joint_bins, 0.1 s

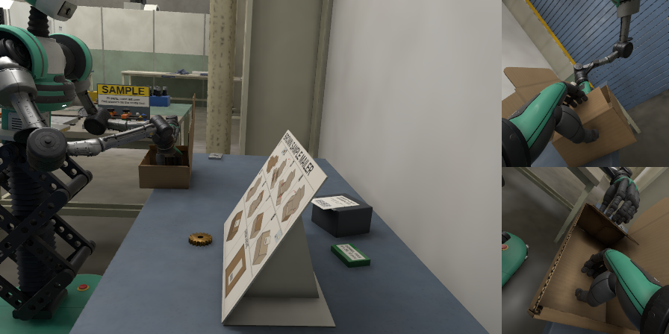R joints 35 29 -40 97 68 -75 -47, 450 -53 817, 1 0 -100, 9 100 0, 35, tips 14 22 124, 21 72 125, 4 72 125, -12 72 122, -27 74 109. L joints 13 29 -10 94 111 -77 -82, 422 99 887, 4 -72 -69, -4 69 -72, 65, tips 15 -6 124, 21 -85 125, 4 -87 125, -12 -84 122, -27 -85 110. Torso joints 269. Base. Camera 660 -1420 1232, 6 96 -26, 100 -5 6

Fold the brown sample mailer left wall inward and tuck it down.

128 128 128 128 128 128 128 107 128 128 128 129 128 129 128 128 128 128 128 128 128 128 128 130 132 124 133 120 131 135 129 128 128 128 128 128 128 128 129 128 128 129 128 128 128 128 128 128 128 128
